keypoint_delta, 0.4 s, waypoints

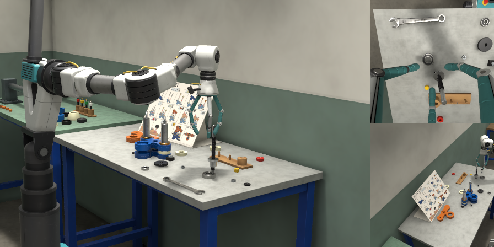R 89 472 2085, 0 100 0, -12 0 99, 64, tips 0 -39 199, 33 19 199, -33 19 199. Base. Camera 644, 0 21 98, 100 -1 0

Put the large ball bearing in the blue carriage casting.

R510655485503500494502500503t500501500i500500500m500500500 B500500500
